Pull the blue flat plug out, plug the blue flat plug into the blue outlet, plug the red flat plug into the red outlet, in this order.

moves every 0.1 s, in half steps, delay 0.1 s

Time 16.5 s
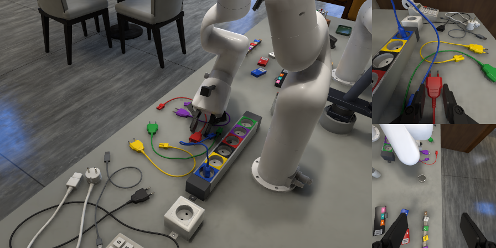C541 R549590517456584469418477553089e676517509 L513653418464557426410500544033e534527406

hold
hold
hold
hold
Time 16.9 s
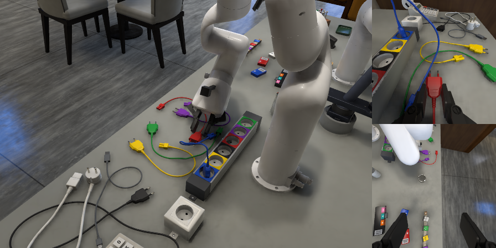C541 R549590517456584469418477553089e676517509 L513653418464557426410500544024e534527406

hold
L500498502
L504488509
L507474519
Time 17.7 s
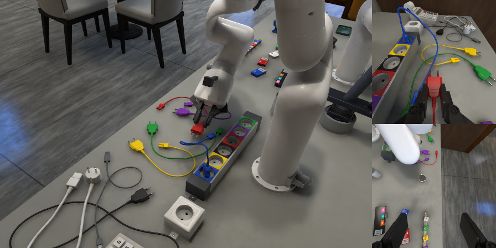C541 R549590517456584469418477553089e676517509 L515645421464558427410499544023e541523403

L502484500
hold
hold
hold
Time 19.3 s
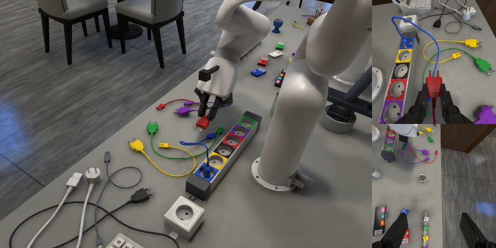C541 R549590517456584469418477553089e676517510 L518637418471576442418511556023e576517386

L513486487524516470500
L513486487524516470500
L513488487523516468500
L513488487523516468500
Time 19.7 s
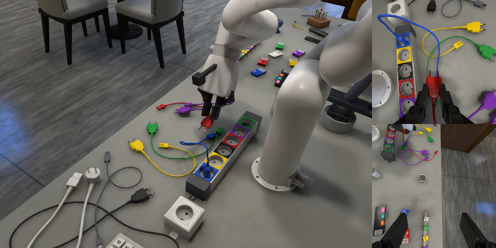C541 R549590517456584469418477553089e676517509 L520634416482590459428516568023e591522373

L513488487522516470500
L515490484522516470500
L515490484522516470500
L514492482521516468500
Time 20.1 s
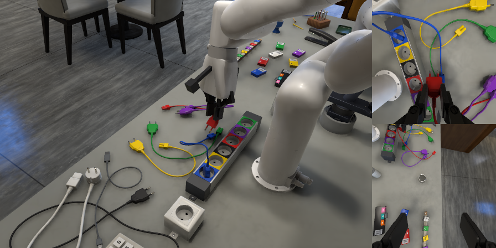C541 R549590517456584469418477553089e676517509 L523631412500598478442518580023e596527361

L513492485522516470500
L515494484522516470500
L515494484522516470500
L516496482522516470500
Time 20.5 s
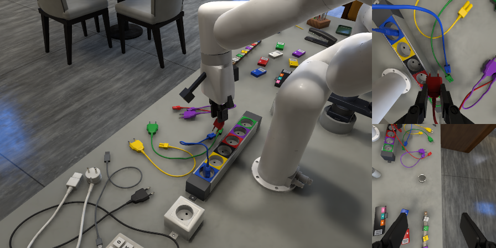C541 R549590517456584469418477553089e676517509 L526630410517598491454516587023e596528358

L516498480522516470500
L516500480522516470500
L516498480521516468500
L516500482522516470500
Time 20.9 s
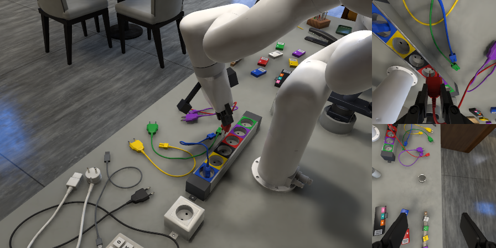C541 R549590517456584469418477553089e676517509 L529630406536593503467509594023e592526359

L514506482520514473500
L513516485517512477500
L508528490509508486500
L503534497503504493500
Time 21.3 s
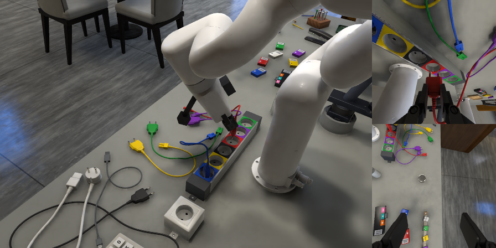C541 R549590517456584469418477553089e676517509 L533632402555582512479500598023e580520363

L502524500
hold
hold
hold
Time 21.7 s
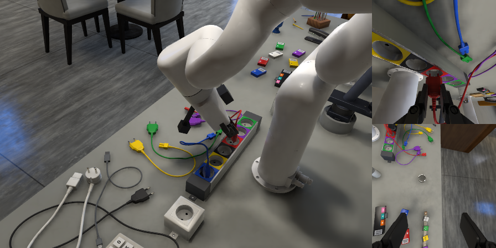C541 R549590517456584469418477553089e676517509 L533636402557581512480500598023e577519365

L500502500
L500506502500500502500
L500512502
L500512500
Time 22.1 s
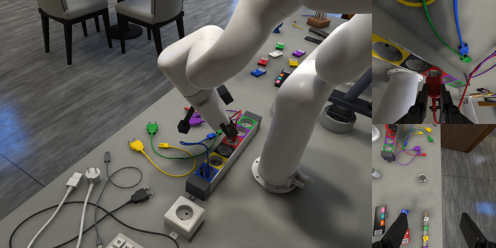C541 R549590517456584469418477553089e676517509 L533636402556582512480500598023e577519365

L500512500
L500512500
L500512500
L500512500
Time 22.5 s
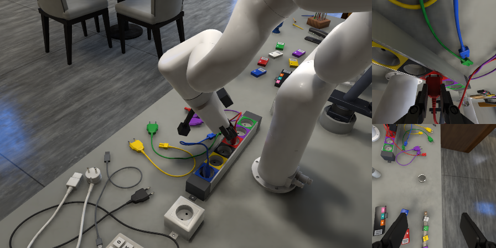C541 R549590517456584469418477553089e676517509 L533639402556582512480500598023e574519367

L500514500
L500514500
L502514500
L502516500
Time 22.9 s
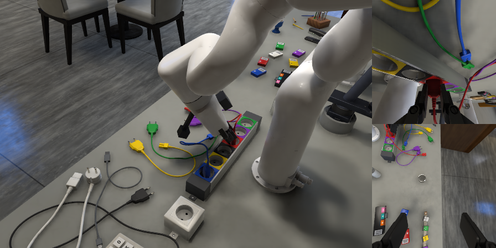C541 R549590517456584469418477553089e676517509 L533641402556582512480500598023e572518368

L502518500
L504520499
L504516499500500502500
hold
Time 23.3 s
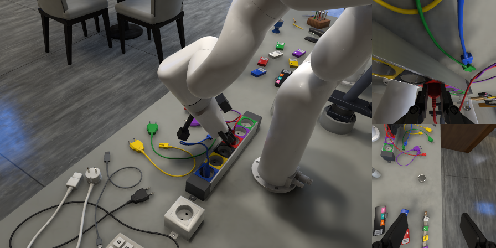C541 R549590517456584469418477553089e676517509 L532642402557582512480500598023e570518369

hold
L502506500
L500500500500500502513
hold
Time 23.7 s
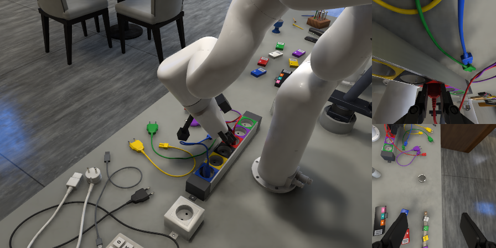C541 R549590517456584469418477553089e676517509 L532642402557582512480499598023e570518369

hold
hold
hold
hold
